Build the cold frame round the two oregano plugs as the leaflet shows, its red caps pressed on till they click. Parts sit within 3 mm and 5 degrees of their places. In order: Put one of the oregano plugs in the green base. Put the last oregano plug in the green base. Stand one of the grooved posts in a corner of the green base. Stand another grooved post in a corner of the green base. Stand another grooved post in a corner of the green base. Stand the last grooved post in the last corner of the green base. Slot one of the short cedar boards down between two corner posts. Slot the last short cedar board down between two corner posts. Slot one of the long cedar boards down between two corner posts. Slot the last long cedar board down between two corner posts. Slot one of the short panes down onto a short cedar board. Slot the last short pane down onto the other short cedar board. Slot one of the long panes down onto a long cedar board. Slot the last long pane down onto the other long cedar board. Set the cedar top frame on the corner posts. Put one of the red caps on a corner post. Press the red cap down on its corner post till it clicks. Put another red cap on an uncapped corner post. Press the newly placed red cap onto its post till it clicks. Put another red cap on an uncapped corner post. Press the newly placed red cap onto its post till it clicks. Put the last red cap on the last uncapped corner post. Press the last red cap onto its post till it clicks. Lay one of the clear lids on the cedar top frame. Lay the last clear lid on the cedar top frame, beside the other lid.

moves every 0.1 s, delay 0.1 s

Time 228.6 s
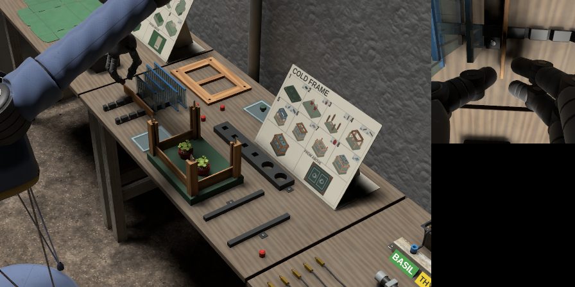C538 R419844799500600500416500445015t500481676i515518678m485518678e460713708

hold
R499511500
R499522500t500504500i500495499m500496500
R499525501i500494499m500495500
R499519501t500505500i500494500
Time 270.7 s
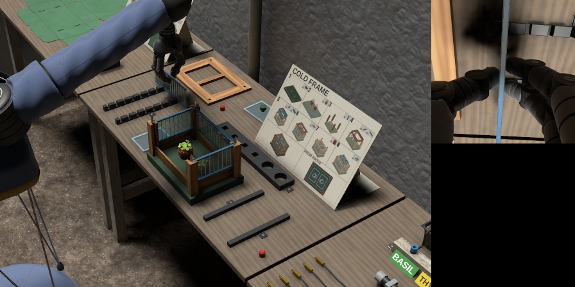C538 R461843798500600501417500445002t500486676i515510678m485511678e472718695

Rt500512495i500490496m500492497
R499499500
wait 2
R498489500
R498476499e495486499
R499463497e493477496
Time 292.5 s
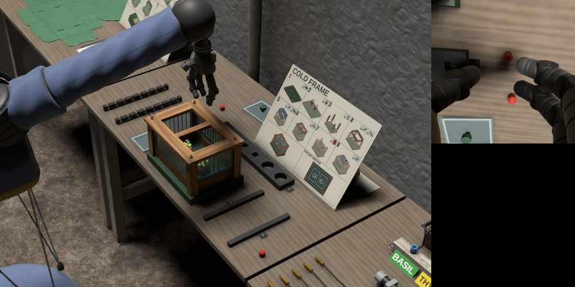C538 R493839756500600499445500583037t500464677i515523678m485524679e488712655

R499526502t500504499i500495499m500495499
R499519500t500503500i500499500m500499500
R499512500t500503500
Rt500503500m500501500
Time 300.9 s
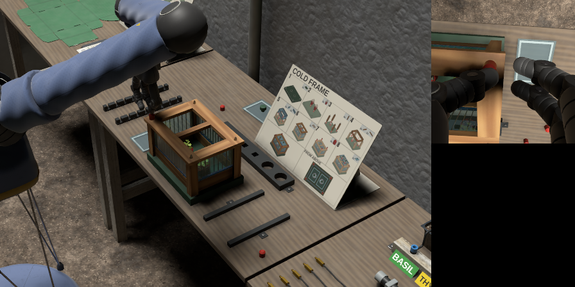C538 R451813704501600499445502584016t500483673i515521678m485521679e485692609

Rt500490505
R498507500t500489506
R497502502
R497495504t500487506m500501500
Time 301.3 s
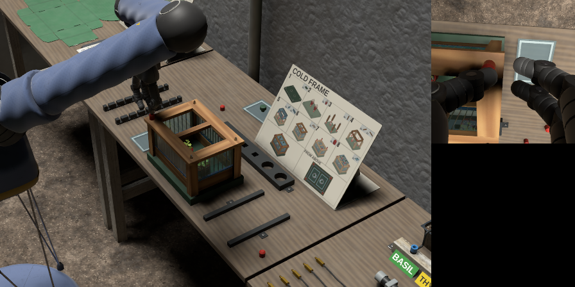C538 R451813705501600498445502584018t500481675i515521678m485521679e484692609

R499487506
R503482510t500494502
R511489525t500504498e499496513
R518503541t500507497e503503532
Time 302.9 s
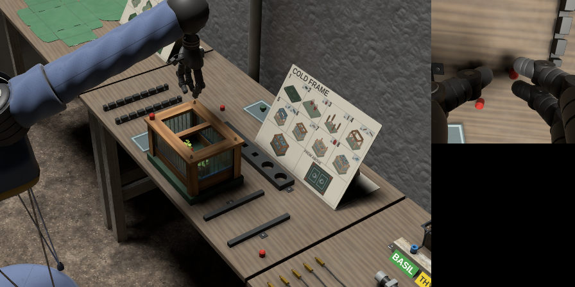C538 R484842771499600498445501584023t500476677i515521678m485522679e484713669

R508527517
R502519507
R499509501
hold
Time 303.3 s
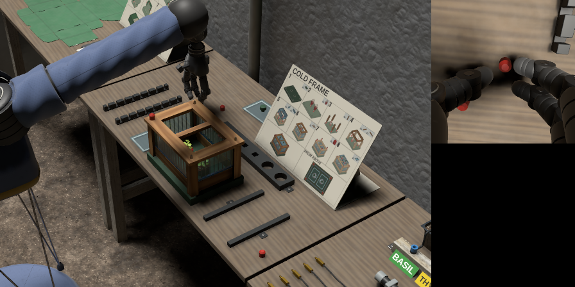C538 R487853778499600499445501584023t500476677i515521678m485522679e483722678

R499499500
hold
hold
hold
R498507500
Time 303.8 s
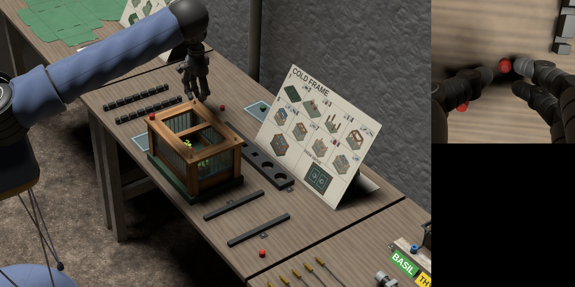C538 R487853778500600499445500584023t500476677i515521678m485522679e484722678

R497515500501500499500t500505500i500495500m500495500
R497516500t500506500i500494500m500494500
R498511500t500506500m500494500
R499506500t500506499i500494499m500494499e499504504
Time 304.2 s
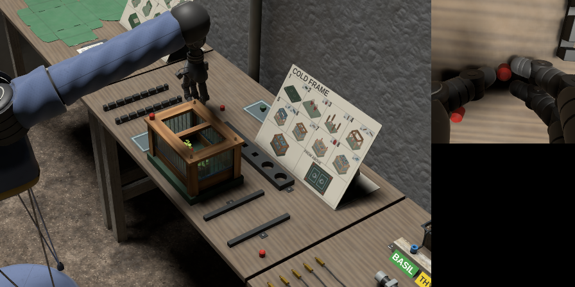C538 R487859778500600500445500584014t500481677i515517678m485518679e485726678

Rt500506500i500494500m500494500e499502503
Rt500503500i500498500m500494500
Rt500500499i500500499m500494500
R499499500t500503499i500497499m500498499
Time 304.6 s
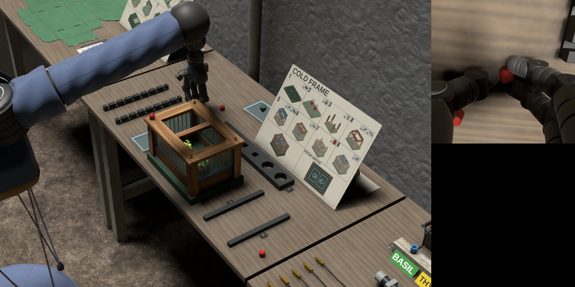C538 R487860778500600500445500584007t500484678i515514679m485513679e485726678

Rt500506498i500495498m500497498
Ri500495499m500498498
hold
R498497500
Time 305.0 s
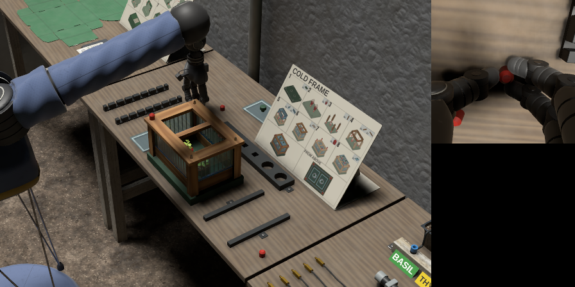C538 R487860778500600500445500584006t500485677i515514679m485512678e485726678

R498488500
R499477499
R500467492
R499461483e500476482
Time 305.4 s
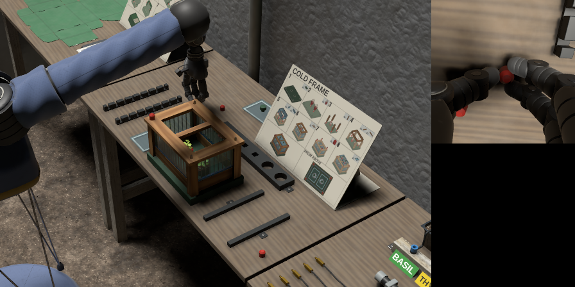C538 R487854777501600500445500584006t500485677i515514679m485513678e484723677

R499457473e502472472
R499457464e504472464
R500458458
R501460456
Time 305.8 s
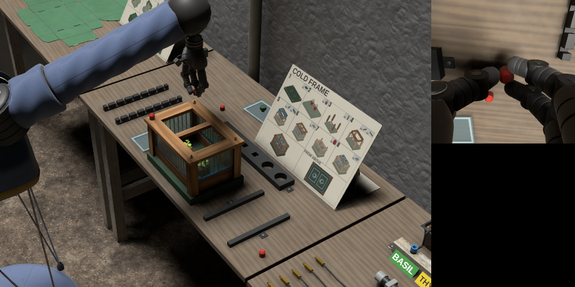C538 R487836764501600501445500584006t500485677i515514679m485513678e485711663

R500462455498500501500
R500462454e499477456
R500463454e497478454
R500464454e497481453
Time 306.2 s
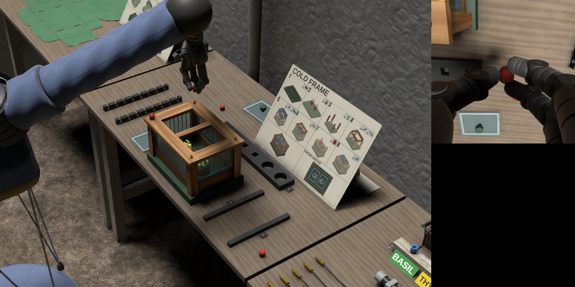C538 R488819744501600500445500584006t500485677i515514679m485512678e486699642

R499469458e497486457
R500476464e497490464
R500490475e499497477
R499500487
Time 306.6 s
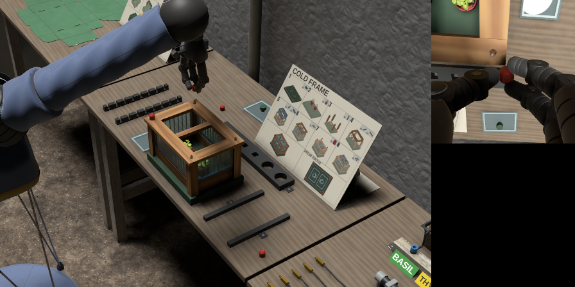C538 R488808726501600500445500584006t500485677i515514679m485512678e485692622

R498503495
R498501499
hold
hold
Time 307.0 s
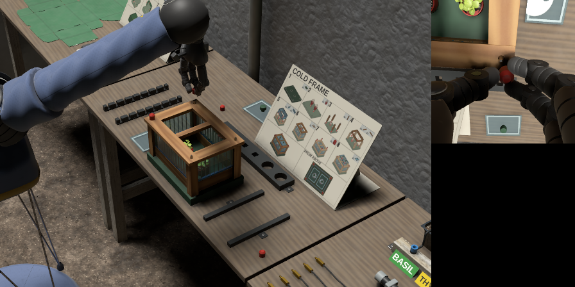C538 R488809724500600499445501584006t500485677i515514679m485512678e485692619

hold
hold
R499506497
R498512494
R498513494
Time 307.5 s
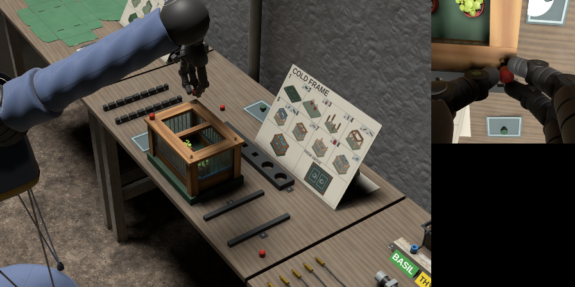C538 R488811723500600499445501584006t500485677i515514679m485512678e485693619

R498511496
R498509499
R498508500
hold
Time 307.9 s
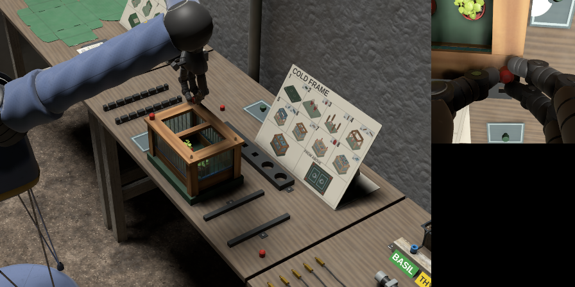C538 R488816722500600499445501584006t500485677i515514679m485512678e487696618

hold
hold
hold
Rt500502499i500497499m500498499
Rt500500499i500499500m500499500
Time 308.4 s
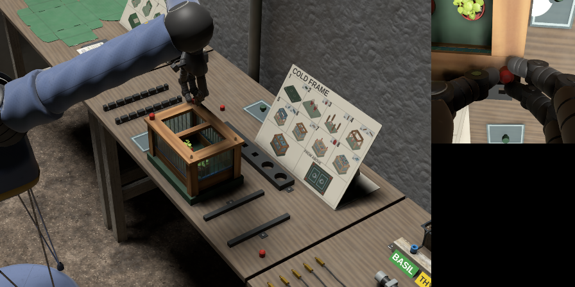C538 R488817721500600499445501584006t500485677i515514679m485512678e487697618

Rt500498500i500502500m500502500
Rt500497500i500503500m500503500
Rt500496500i500505500m500505500
R499497500t500494500i500507500m500508500
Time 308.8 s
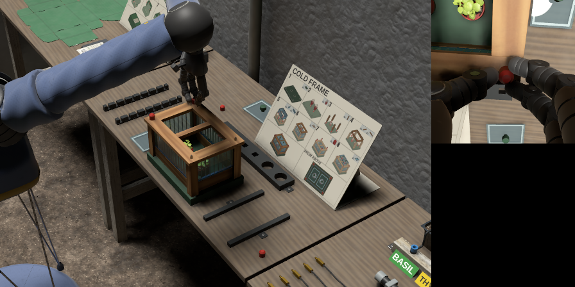C538 R488817721500600499445501584010t500483677i515515679m485514678e487697618

R499492500501500500500t500496500
R498487501i500502500m500504500e497495496
R495485505m500501500e496492503
R491486511e497494509
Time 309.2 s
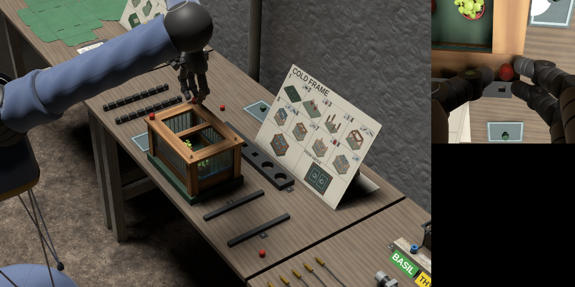C538 R488814721500600500445500584021t500478677i515521679m485521678e486696617

R490492514e499498512
R491498513e500501512
R494502509
R497504503
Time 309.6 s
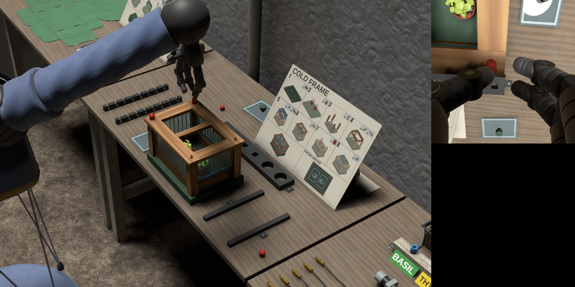C538 R484811726500600500445500584021t500478677i515521679m485521678e485693622

R499505499
R500506497i500500499
R500509497t500499500
R500511498
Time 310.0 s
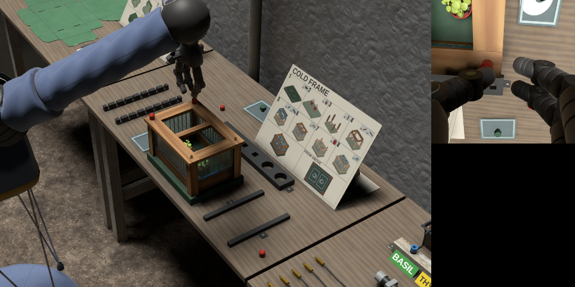C538 R484812727501600500445500584019t500480676i515521679m485521678e486694622

R499511498t500495502
R499509499
Rt500492504
Rt500491505
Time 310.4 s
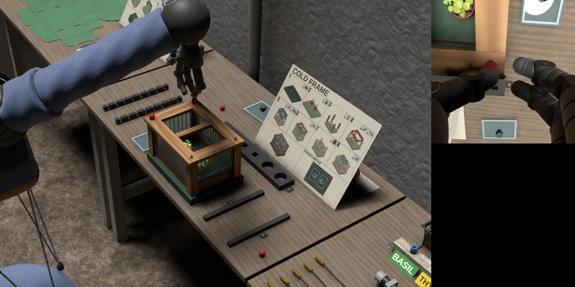C538 R485813726501600499445501584016t500483673i515521678m485521678e486694623

R498507500t500490505
R497502502t500489506
R496495504t500488505i500501500m500501500
R499487506t500489504
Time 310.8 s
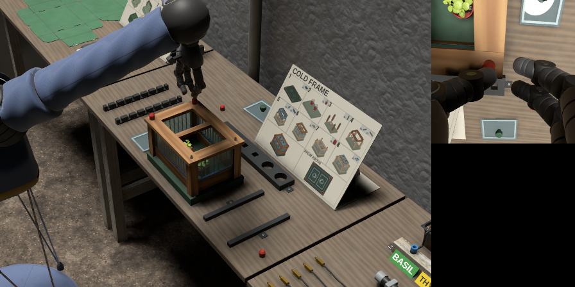C538 R484813727501600499445501584019t500480676i515521678m485521678e486694623

R504483511t500494502e496493504
R512495525t500504498e499499522
R520514539t500506497e504512540
R525529546t500506497e506522548
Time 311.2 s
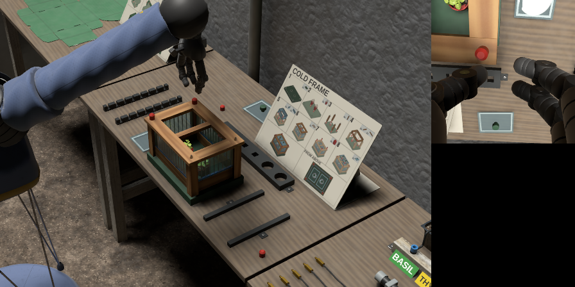C538 R487809733500600500445500584029t500471679i515521678m485522678e484692628

R526536547t500503499e505527549
R525538545e504529548
R524539543e503532548
R523541542e502535547
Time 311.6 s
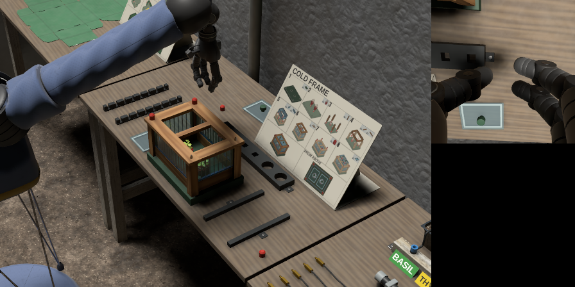C538 R499824753499600499445500584023t500476677i515522678m485522678e486702650

R521543540e500537546
R518543534e499537540
R514541526e499535532
R508532515e501529520
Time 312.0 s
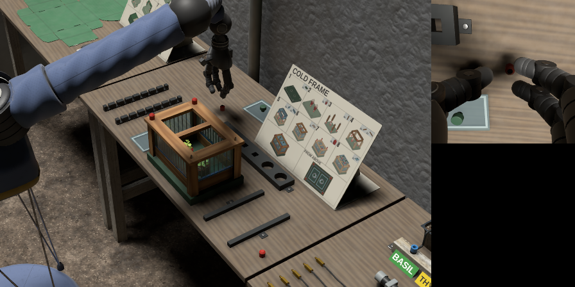C538 R508842770499600499445500584023t500477677i515522678m485522678e485717670

R502522506e502519509
R500510501
R498503500
hold
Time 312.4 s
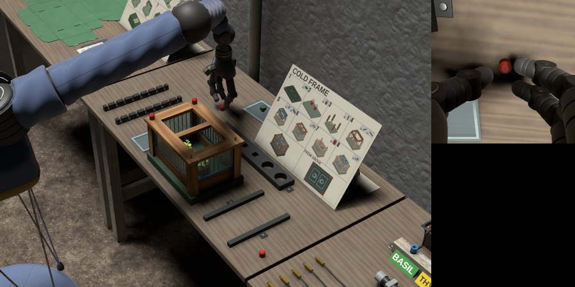C538 R511853774499600500445500584023t500477677i515522678m485522678e486724675

hold
R499507500
R499515500t500505500i500496500m500495500
R499516500
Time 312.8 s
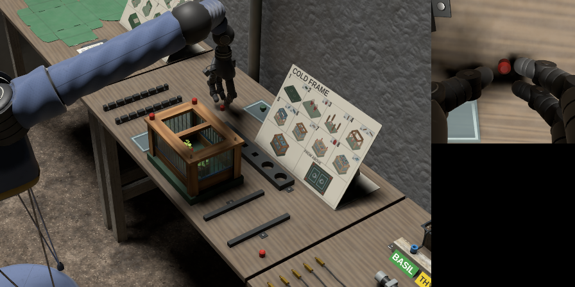C538 R511854774500600500445500584023t500477677i515522678m485522678e486725675

R498511500t500506500i500495500m500494500
R498506500t500505500i500495500m500494500
Rt500505500i500495500m500494500
Rt500505500i500495500m500494500
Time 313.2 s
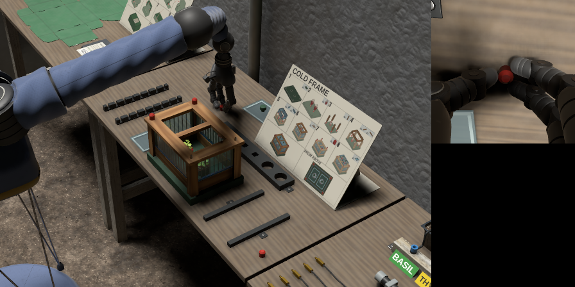C538 R511860774500600500445500584011t500483677i515517678m485516678e487729676

Rt500500499i500501500m500494500
Rt500500499i500501499m500494499
Rt500505498i500497498m500497498
Ri500496499
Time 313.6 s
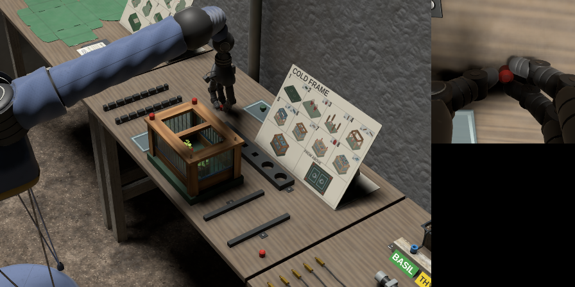C538 R511860774500600500445500584008t500483677i515516678m485511679e487729676

hold
R498496500t500504499
R498487500
R499477499i500495499
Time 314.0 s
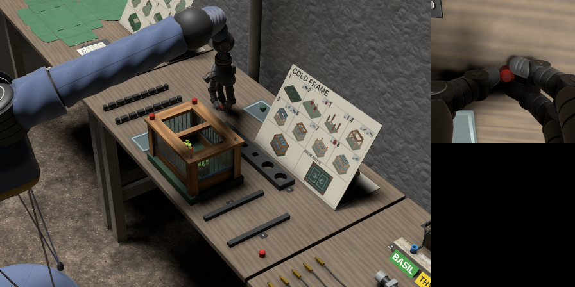C538 R511860774500600500445500584006t500485677i515516678m485511678e487729676

R500470489e499482490
R501466476
R503465462
R504467453499500500500
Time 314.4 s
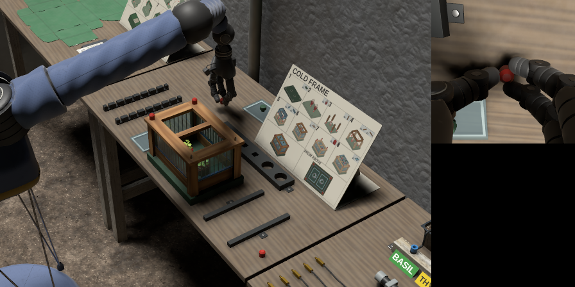C538 R511848769500600500445500584006t500485677i515516679m485511678e487720669

R504469449e506477454
R504471448e505479452
R504472447e504482450
R504474446e502485451
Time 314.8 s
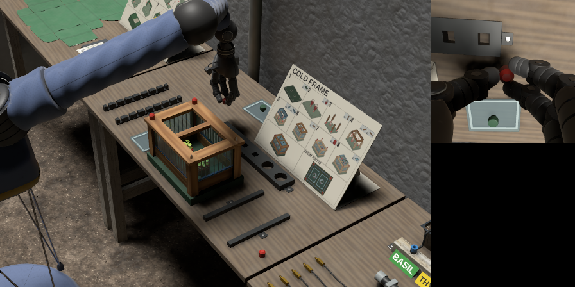C538 R514835747501600500445500584006t500485677i515515679m485511678e490709646

R504475446e500486450
R504476445e498487450
R504476445e496488450
R504476446e494491450
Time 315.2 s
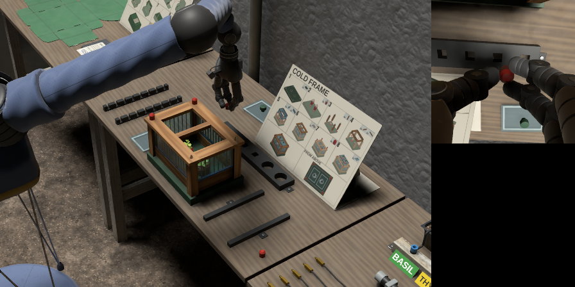C538 R516824723501600500445500584006t500485677i515515679m485511678e490702622

R505476445e493492451
R505476444e491493451
R504477446e490495452
R504479446e489498453
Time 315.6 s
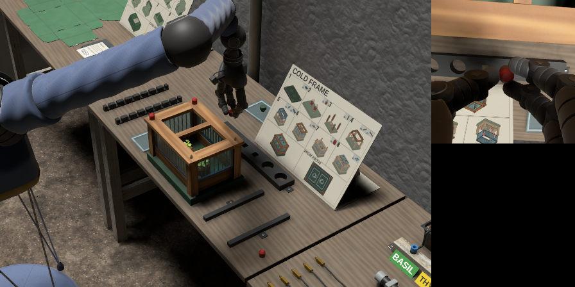C538 R518814699501600500445500584006t500485677i515515679m485511678e486697598

R504482451e489500459
R503487458e491503466
R502496473e496505480
R501503487e500505492
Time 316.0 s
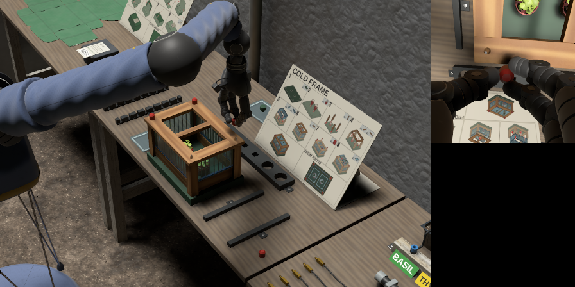C538 R520807677501600500445500584006t500485677i515515679m485511678e480696578

R500504496
hold
hold
hold
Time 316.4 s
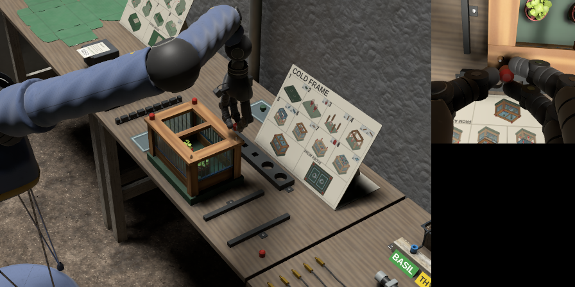C538 R521809674500600500445500584006t500485677i515515679m485511678e480697576

hold
R498506496
R498512493
R498513494
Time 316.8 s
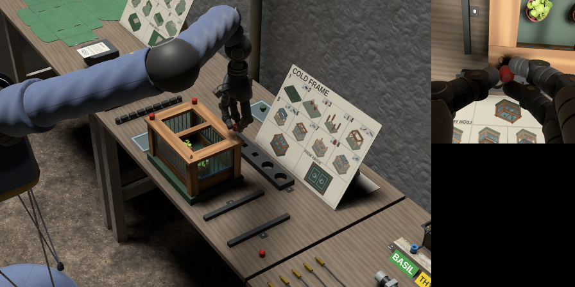C538 R521810673500600499445501584006t500485677i515515679m485511678e480698575

R498511497
R498509499
R498508500
hold
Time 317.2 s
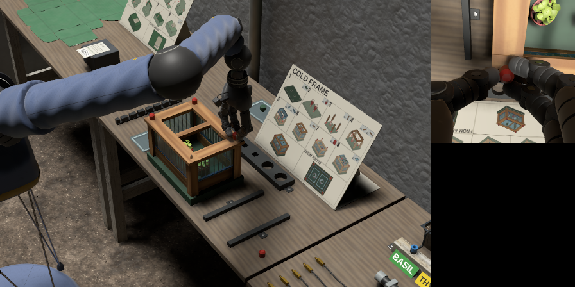C538 R521816671500600499445501584006t500485677i515515679m485511678e481701574

R499500500
hold
hold
Rt500503499i500497499m500499500
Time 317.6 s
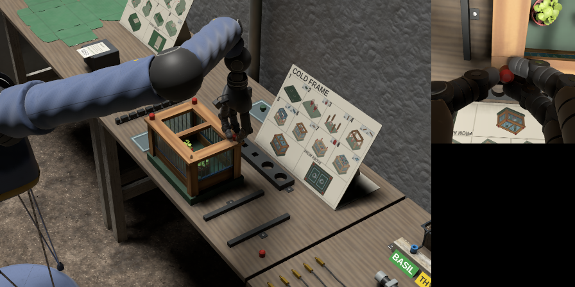C538 R521817671500600499445501584006t500485677i515515679m485511678e482702574

R499498500t500501500i500499500
Rt500499500i500501500m500501500
Rt500498500i500502500m500502500
Rt500496500i500503500m500504500
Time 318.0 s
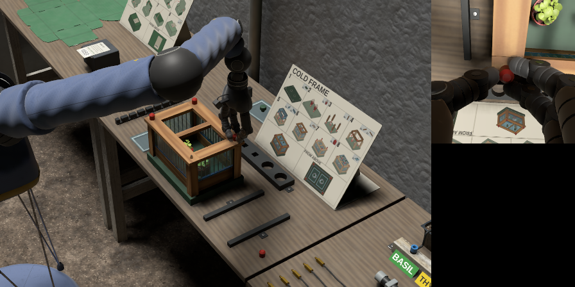C538 R521817671500600499445501584007t500484677i515516679m485511678e482702574

R498497501t500495500i500504500m500505500
R498492501t500495500i500506500m500509500e499497501
R498486501i500503499m500507500e497494501
R495483505i500501499m500504500e498494503
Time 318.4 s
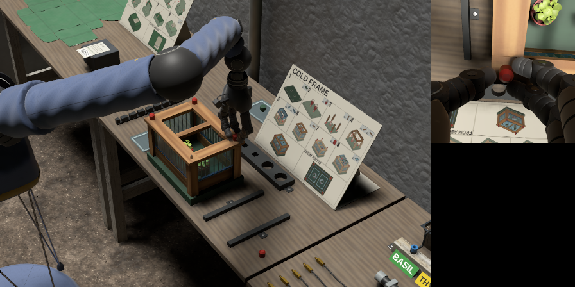C538 R521816671500600499445501584017t500480677i515520679m485516678e481701574

R492485510e500495507
R491492514i500499500e502496510
R491499514
R493503508
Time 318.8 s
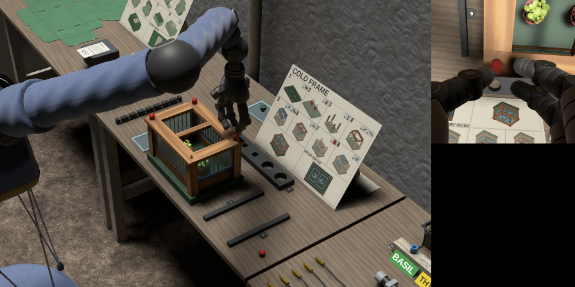C538 R518810675501600499445501584020t500478677i515521678m485520678e481698576

R497504502
R499504499
R500505498
R500508497t500499500
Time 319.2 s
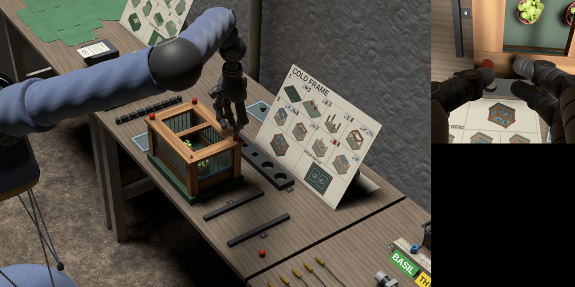C538 R517812677501600499445501584019t500479676i515521678m485520678e481698578

R500510497t500498501
R500509498t500496502
Rt500494503
Rt500493503
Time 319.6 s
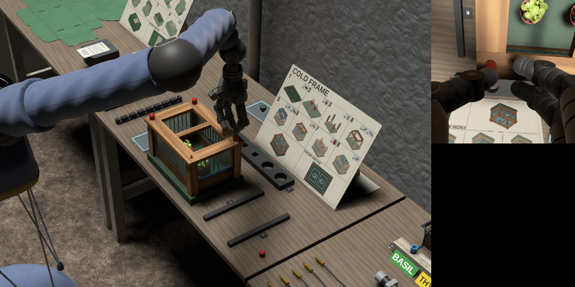C538 R518813676501600499445502584016t500482674i515521678m485520678e482699578

Rt500492504
R498507500t500491504
R497501502t500491505
R496494502t500489505i500501500m500501500
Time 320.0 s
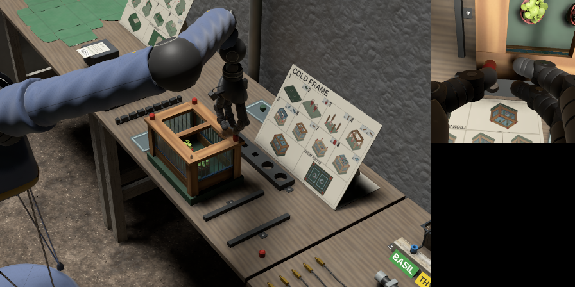C538 R518813676501600498445502584017t500481675i515521678m485520678e482699578

R498486497t500490504e495497492
R501481488e492495485
R505488470t500503498e492504472
R509503452t500506497e492515460
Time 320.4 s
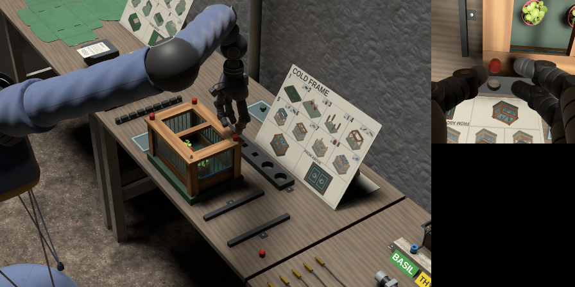C538 R518808673501600500445501584028t500471679i515521678m485521678e480697575

R512516443500500501500e492523455
R513521442e491526456
R513523443e490527458
R512524444e489528459
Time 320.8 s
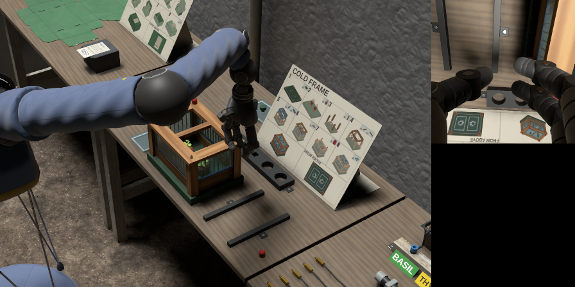C538 R524815648499600500445499584023t500476677i515521678m485521678e475705556

R511525444e489530462
R512526444e488531463
R513527444e487531466
R512529445
